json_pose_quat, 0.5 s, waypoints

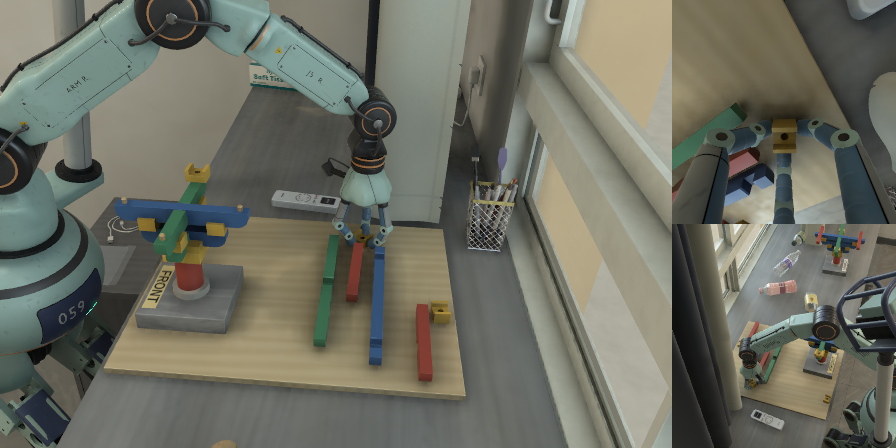R 476 306 827, 0 0 -100, 71 71 0, 28, tips 0 -22 147, 20 12 147, -19 11 147. Base. Camera 801 -591 1466, -33 77 -54, 91 41 3
{"arm": {"position": [0.476, 0.306, 0.827], "rotation": [0.000, -0.381, -0.924, -0.001], "gripper": 0.028, "thumb": [0.000, -0.022, 0.147], "index": [0.020, 0.012, 0.147], "middle": [-0.019, 0.011, 0.147]}, "base": [0.000, 0.000, 0.000]}

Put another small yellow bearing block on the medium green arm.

{"arm": {"position": [0.470, 0.293, 0.883], "rotation": [0.000, -0.370, -0.929, -0.001], "gripper": 0.013, "thumb": [0.000, -0.019, 0.145], "index": [0.016, 0.009, 0.145], "middle": [-0.016, 0.010, 0.145]}}
